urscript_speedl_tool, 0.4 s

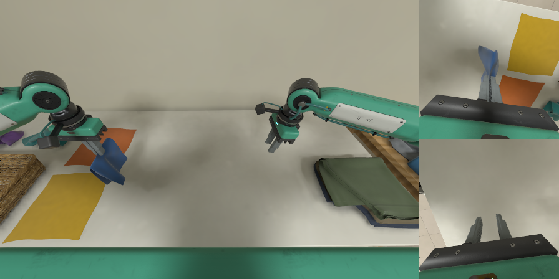R 224 428 356, -11 99 0, 0 0 100, 31. L -353 384 296, 0 100 0, -100 0 1, 2. Base. Head 0 48. Camera 629, 0 74 67, 100 0 0

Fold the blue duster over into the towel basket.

speedl(in_tool([0.001, 0.000, 0.000, 0.00, 0.00, 0.00]), a=5) # right
rq_move(184) # right
speedl(in_tool([0.000, 0.001, 0.000, 0.00, 0.00, 0.00]), a=5) # left
rq_move(255) # left
set_base([-0.018, 0.322, -0.003])
set_head([0.00, 0.00])
